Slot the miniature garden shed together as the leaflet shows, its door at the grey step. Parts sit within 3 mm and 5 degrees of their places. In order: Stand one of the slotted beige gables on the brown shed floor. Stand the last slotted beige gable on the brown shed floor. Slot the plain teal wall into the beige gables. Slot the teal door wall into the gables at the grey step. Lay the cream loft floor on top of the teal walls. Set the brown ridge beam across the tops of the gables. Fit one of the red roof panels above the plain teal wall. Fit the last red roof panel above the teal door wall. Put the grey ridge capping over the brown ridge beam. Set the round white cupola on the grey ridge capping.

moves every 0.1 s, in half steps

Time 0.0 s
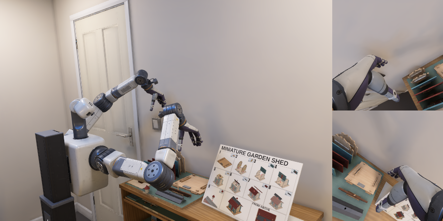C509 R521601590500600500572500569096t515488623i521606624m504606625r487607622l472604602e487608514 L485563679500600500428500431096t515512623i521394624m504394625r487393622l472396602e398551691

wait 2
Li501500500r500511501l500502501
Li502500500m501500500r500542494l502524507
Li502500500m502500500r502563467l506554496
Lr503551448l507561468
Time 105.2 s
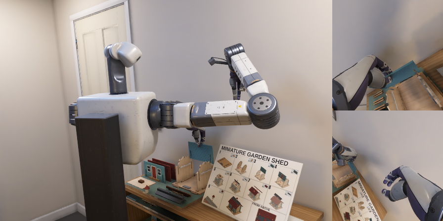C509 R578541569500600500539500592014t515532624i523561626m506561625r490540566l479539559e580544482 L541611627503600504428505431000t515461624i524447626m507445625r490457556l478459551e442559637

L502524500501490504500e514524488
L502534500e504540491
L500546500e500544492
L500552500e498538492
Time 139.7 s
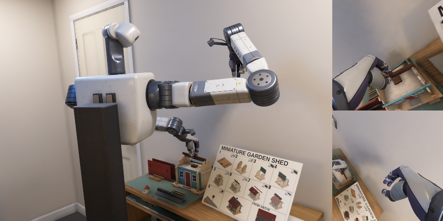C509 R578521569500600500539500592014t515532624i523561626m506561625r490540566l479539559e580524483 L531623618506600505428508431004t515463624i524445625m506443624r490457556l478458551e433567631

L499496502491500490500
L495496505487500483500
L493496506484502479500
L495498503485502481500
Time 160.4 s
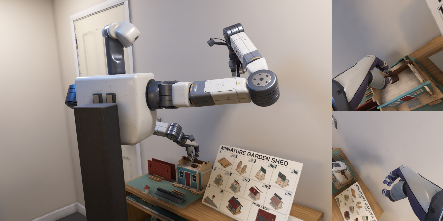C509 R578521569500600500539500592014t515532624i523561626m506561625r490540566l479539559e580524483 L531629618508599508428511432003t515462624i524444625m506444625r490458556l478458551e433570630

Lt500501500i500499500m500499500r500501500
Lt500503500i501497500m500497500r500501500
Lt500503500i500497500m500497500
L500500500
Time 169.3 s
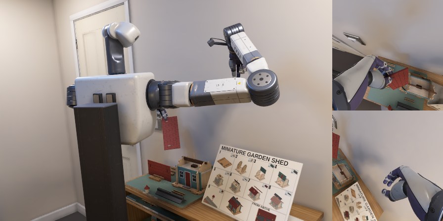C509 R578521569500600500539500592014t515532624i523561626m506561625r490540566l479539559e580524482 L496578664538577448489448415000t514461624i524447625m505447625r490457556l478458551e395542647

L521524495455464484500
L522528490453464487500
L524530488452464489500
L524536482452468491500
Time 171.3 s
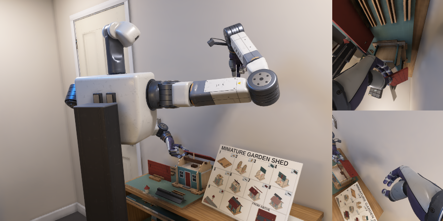C509 R578521569500600500539500592014t515532624i523561626m506561625r490540566l479539559e580524482 L522626643586508450534417545000t514462624i524447625m505447625r490457556l478458551e426576629

hold
hold
L500498500500500500500
hold
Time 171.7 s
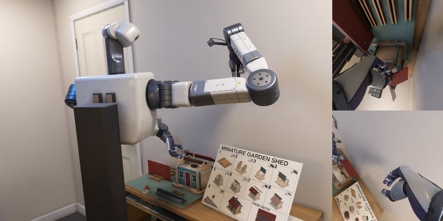C509 R578521569500600500539500592014t515532624i523561626m506561625r490540566l479539559e580524482 L522626643587508451534417545000t514462624i524447625m505447625r490457556l478458551e426576629

L499504496498500500500
L498516490494498500500
L497518488
L498512492496498499500t502478491i497511496
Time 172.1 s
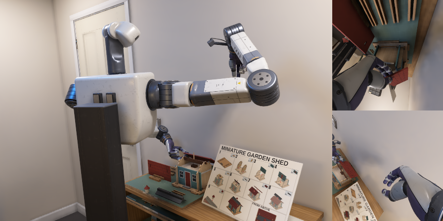C509 R578521569500600500539500592014t515532624i523561626m506561625r490540566l479539559e580524482 L522629641587507451533419548000t514462624i524447625m505447625r490457556l478458551e426577628

hold
hold
hold
L502498500503504503500
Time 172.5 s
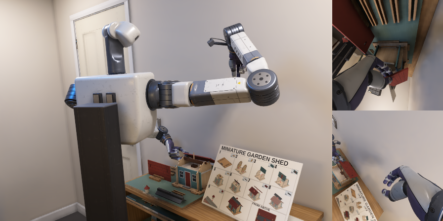C509 R578521569500600500539500592014t515532624i523561626m506561625r490540566l479539559e580524482 L522629641587507451533419548000t514462624i524448625m505447625r490457556l478458551e426577628

L502498500508508506500
L502496501511510510500
L501498504511510512500
L499498504509510510500
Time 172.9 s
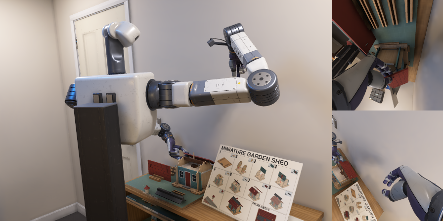C509 R578521569500600500539500592014t515532624i523561626m506561625r490540566l479539559e580524482 L522629641583516447542418540000t514462624i524448625m505447625r490457556l478458551e429574629

L499498502508508508500
L497500503506506507500
L497500503505504505500
L495500503503504503500
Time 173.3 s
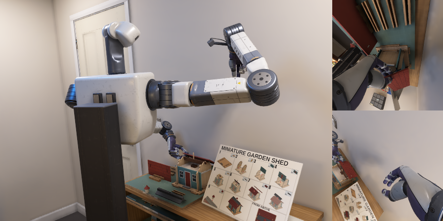C509 R578521569500600500539500592014t515532624i523561626m506561625r490540566l479539559e580524482 L521629642580522444546418535000t514462624i524448625m505447625r490457556l478458551e431572629

L496500501502504501500
L496502501
L498504499500500500500i497512495
L500504498498498499500
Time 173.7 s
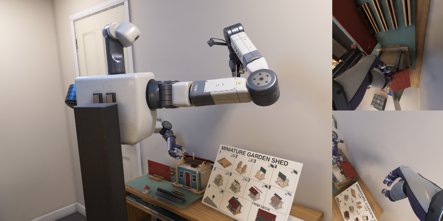C509 R578521569500600500539500592014t515532624i523561626m506561625r490540566l479539559e580524482 L521629642579522443547419534000t514462624i524448625m505446625r490457556l478458551e431572630

L501504496
L503502495
L503500495
L505502495
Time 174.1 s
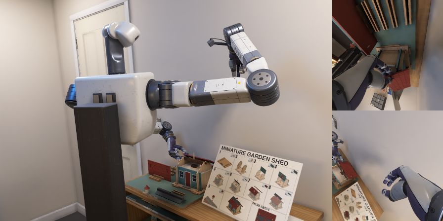C509 R578521569500600500539500592014t515532624i523561626m506561625r490540566l479539559e580524482 L521629641580521444546418535000t514462624i524448625m505447625r490457556l478458551e431572629

L504502493
L502502493500498498500
L499502496i496512494
Le495498503
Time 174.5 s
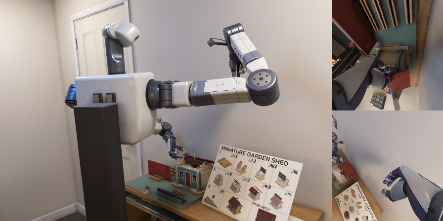C509 R578521569500600500539500592014t515532624i523561626m506561625r490540566l479539559e580524482 L521630640581520444545418536000t514462624i524448625m505447625r490457556l478458551e430573629

hold
hold
hold
hold
L498502500498498499500
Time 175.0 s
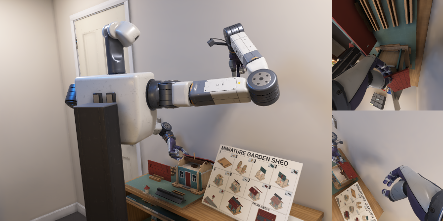C509 R578521569500600500539500592014t515532624i523561626m506561625r490540566l479539559e580524482 L521630640581520444545418536000t514462624i524448625m505447625r490457556l478458551e430573629

L496504501495496497500
L494506500495496495500
L494506500495496495500
L494506500497496495500
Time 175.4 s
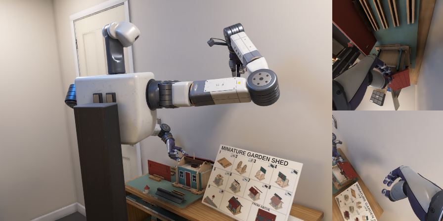C509 R578521569500600500539500592014t515532624i523561626m506561625r490540566l479539559e580524482 L521631640582516446542418539000t514462624i524448625m505447625r490457556l478458551e429574629

L496506499497496497500
hold
hold
hold
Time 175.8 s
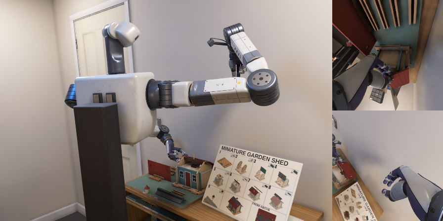C509 R578521569500600500539500592014t515532624i523561626m506561625r490540566l479539559e580524482 L520631640584514447540418541000t514462624i524448625m505447625r490457556l478458551e427575629

L498502500t501488496i498506498m500505498
Lt500499500i500501500m500501500
Lt500502500i500498500m500498500
L498500500t500504500i500496500m500496500
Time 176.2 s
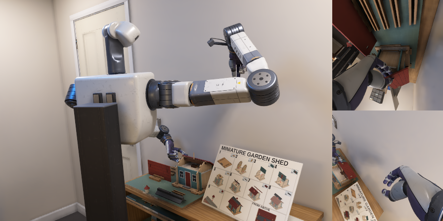C509 R578521569500600500539500592014t515532624i523561626m506561625r490540566l479539559e580524482 L520632640584515447540418541004t514464625i524446625m505445625r490457556l478458551e427576629

Lt500504499i500495499m500495499
Li500497500m500496500
Lt501501500i500496500m500497500r500502504l501502503
Lm501498501r500501503l500501503
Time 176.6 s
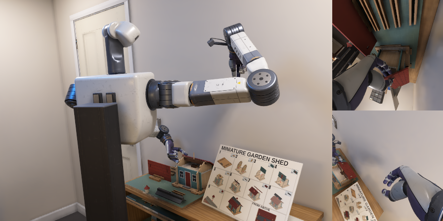C509 R578521569500600500539500592014t515532624i523561626m506561625r490540566l479539559e580524482 L520632640584515447540418541012t514467624i523441625m505441625r490458558l478459552e427576629

Lr500502507l500501503
L487498507500500498500m501499500r500500504l501502503
L466494521501500498500r500500504l502502504
L435492537510504491500i500499500r500500502l501501503
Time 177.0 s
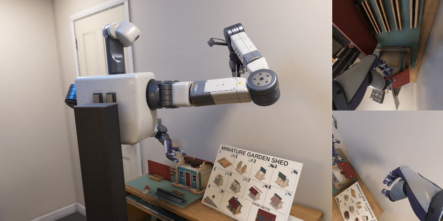C509 R578521569499600500539500592014t515532624i523561626m506561625r490540566l479539559e580524482 L516631643584514447539417541013t514467624i523440625m506439625r490459563l479461557e424576630

L410490551528512481500r500500502
L396492555542518471500l500500502e384500521
L402490551549522467500r500501501
L410494545553522464500r500501501
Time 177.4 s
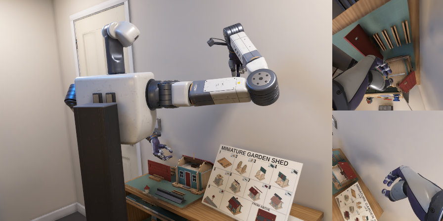C509 R578521569500600500539500592014t515532624i523561626m506561625r490540566l479539559e580524482 L496629653579514441524404511013t514467624i523439625m506439625r490459565l479461559e404576634

L420494543555522464500l500500501
L423498540555524464500r500500501
L427500537555524464500r500500501
L429504536555524464500
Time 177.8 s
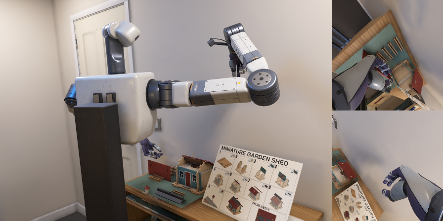C509 R578521569499600500539500592014t515532624i523561626m506561625r490540566l479539559e580524482 L481629661573517434498404472013t514467624i523439625m506439625r490460566l478461560e387577632

L434506533554522462500
L442508531554522462500
L447514528555524464500e463516474
L453516526555524464500e473518476
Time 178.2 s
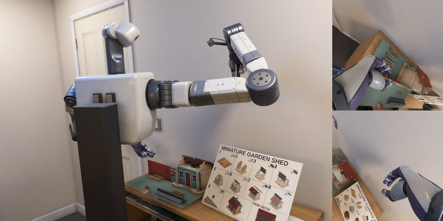C509 R578521569500600500539500592014t515532624i523561626m506561625r490540566l479539559e580524482 L470631667568524430468424443013t514467624i523439625m506439625r490460566l478461560e376580626

L457518525555522464500
L462522522554522462500
L466524519557524463500
L470528514555524464500
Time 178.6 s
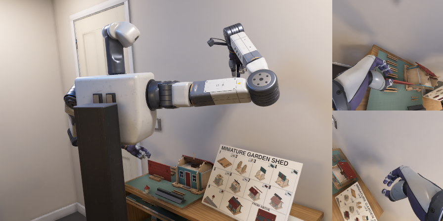C509 R578521569500600500539500592014t515532624i523561626m506561625r490540566l479539559e580524483 L462636672564533431443461428013t514467624i523439625m506439625r490460566l478461560e376586622

L474528513551522467500
L481534507546518470500
L490536502539516474500
L499538494526512481500
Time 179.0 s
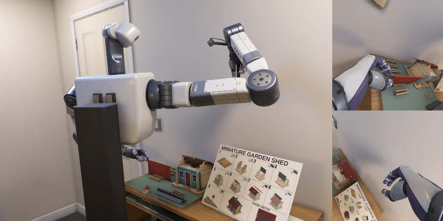C509 R578521569500600500539500592014t515532624i523561626m506561625r490540566l479539559e580524483 L459643673563539433429494430013t514467624i523439625m506439625r490460566l478461560e384590620

L506532490516508490500
L508522490
hold
L501504498
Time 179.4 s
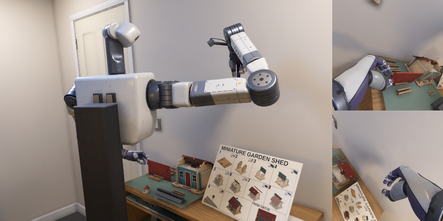C509 R578521569500600500539500592014t515532624i523561626m506561625r490540566l479539559e580524483 L460646672563540434428500431013t514467624i523439625m506439625r490460566l478461560e389591620

hold
hold
L510506491
L520512483502500500500
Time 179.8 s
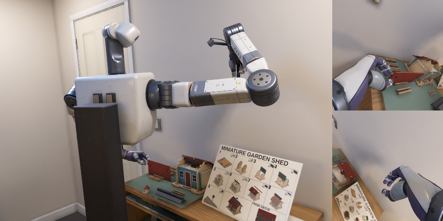C509 R578521569500600500539500592014t515532624i523561626m506561625r490540566l479539559e580524483 L460647671563541434428500431013t514467624i523439625m506439625r490460566l478461560e389591620

L523514478
L518510483
hold
hold
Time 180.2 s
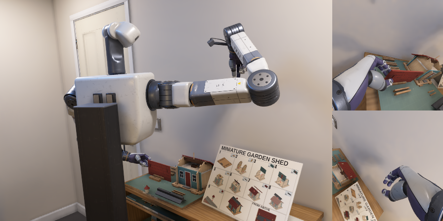C509 R578521569500600500539500592014t515532624i523561626m506561625r490540566l479539559e580524483 L464649668563541434428500431013t514467624i523439625m506439625r490460566l478461560e390593618

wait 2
L500500500
Lt501495500i500503500m500505500
hold
Li500504500m500505500
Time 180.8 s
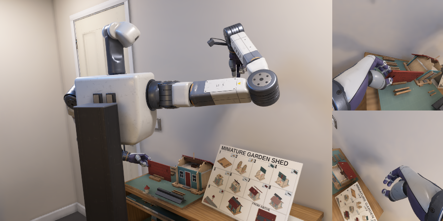C509 R578521569500600500539500592014t515532624i523561626m506561625r490540566l479539559e580524483 L464649668563541434428500431006t515463624i523442625m506444625r490460566l478461560e389593618

Lt500496500i500504500m500505500
Lt500496500i500504500m500503500
Lt500501500i500504500m500500499
Lm500499499
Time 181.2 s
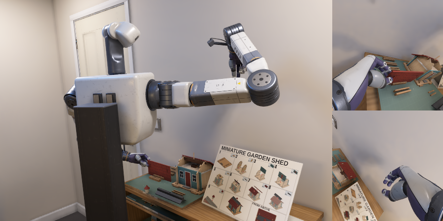C509 R578521569500600500539500592014t515532624i523561626m506561625r490540566l479539559e580524483 L464649668563541434428500431003t515463625i524445625m506445625r490460566l478461560e389593618

Lt501490497i499503499m500506498r500500499l501500499
Lt502480493i499505497m500510496r500500497l501499497
Lt503475490i498508496m499512495
Lt502477490i498509496m499512494r500500497l501500497
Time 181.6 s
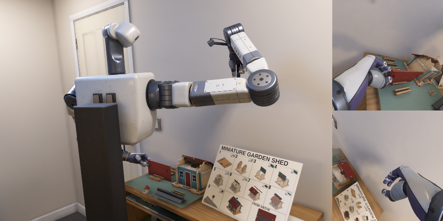C509 R578521569500600500539500592014t515532624i523561626m506561625r490540566l479539559e580524483 L464649668563541434428500431000t515460624i523445625m506446625r490459563l479460557e389593618

Lt502478491i498510496r500500497l500500498
Ll500500498
Lr500500497l500500498
hold
L500496500498500499500r500499497l500499498
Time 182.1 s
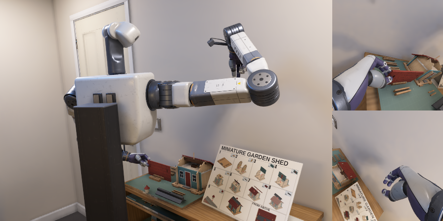C509 R578521569500600500539500592014t515532624i523561626m506561625r490540566l479539559e580524483 L464649668563541434428500431000t515460624i524446625m507446625r490460560l479461554e389593617

L500478500495500495500
L498454500489500490500
L498426499482500484500r500499498l500499498e466494496
L498410492477500483500e459494494
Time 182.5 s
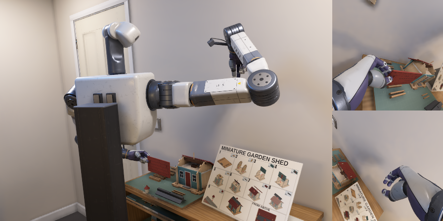C509 R578521569500600500539500592014t515532624i523561626m506561625r490540566l479539559e580524483 L464643668565535432428500431000t516460624i524446625m507446625r490459558l478460553e386593617

L495404481476502487500e445494487
L494406467478506495500m498512494r500499499l500499500e435494481
L495418446479510507500e421484481
L498432426481512521500
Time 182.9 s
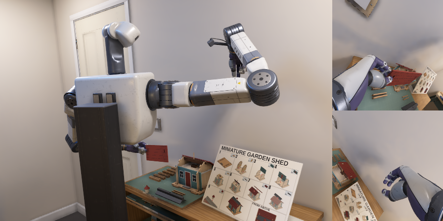C509 R578521569500600500539500592014t515532624i523561626m506561625r490540566l479539559e580524482 L463622661564520426425492434000t516461624i524446625m505447625r490457556l478458551e373591614

L516450414480514534500
L538462412477512541500
L563476420476510543500
L578486431473508542500
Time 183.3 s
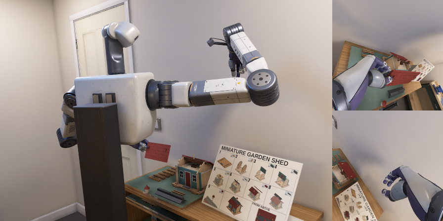C509 R578521569500600500539500592014t515532624i523561626m506561625r490540566l479539559e580524482 L468615644552524418426463443000t516461624i524445625m505447625r490457556l478458551e364584616

L590494440473506540500
L594500446475502539500
L598510453474502537500
L595520458474500535500
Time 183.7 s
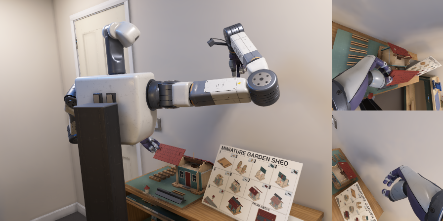C509 R578521569500600500539500592014t515532624i523561626m506561625r490540566l479539559e580524483 L486615632543522412439436454000t516461624i524445625m505447625r490457556l478458551e376583624

L589532468474500529500
L579540478479498522500
L561544489483498515500e576508506
L546542495486496510500
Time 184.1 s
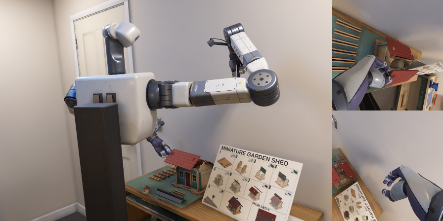C509 R578521569500600500539500592014t515532624i523561626m506561625r490540566l479539559e580524482 L501622627540515409451420465000t516461624i524445625m505447625r490457556l478458551e394585627

L529534501491496504500
L517526502494498501500
L509514502496498501500
hold
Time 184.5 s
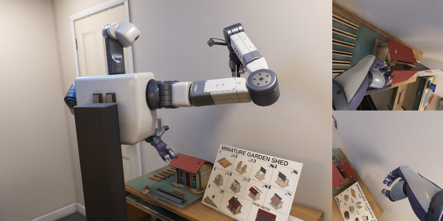C509 R578521569500600500539500592014t515532624i523561626m506561625r490540566l479539559e580524482 L506627627541512409453417468000t516461624i524446625m505447625r490457556l478458551e401586626

hold
hold
L502504501504502493500
L507510502507502488500
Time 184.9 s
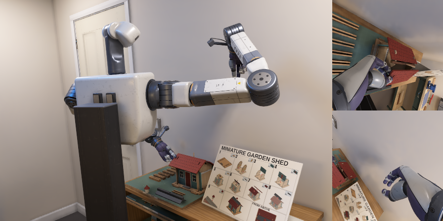C509 R578521569500600500539500592014t515532624i523561626m506561625r490540566l479539559e580524482 L506627627541512410453418468000t516461624i524446625m505447625r490457556l478458551e401586626

L509512504507502488500
L507508504506502490500
hold
hold
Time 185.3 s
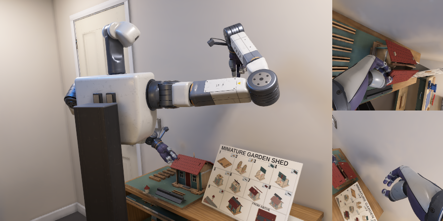C509 R578521569500600500539500592014t515532624i523561626m506561625r490540566l479539559e580524482 L508629628540512409447423466000t516461624i524446625m505447625r490457556l478458551e402588624

Lt501478491
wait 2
L500500498503498503500
L500498498508494506500
L500496498510490508500
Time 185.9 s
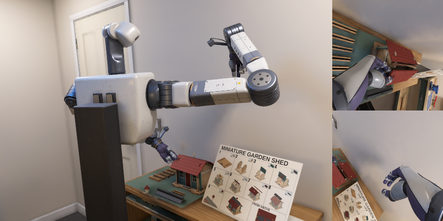C509 R578521569500600500539500592014t515532624i523561626m506561625r490540566l479539559e580524482 L507629627542515410449423463000t515461624i524446625m505447625r490457556l478458551e401587625

L498496499511488510500
L496496499511488510500
L496496501508490508500
L497500503506494507500
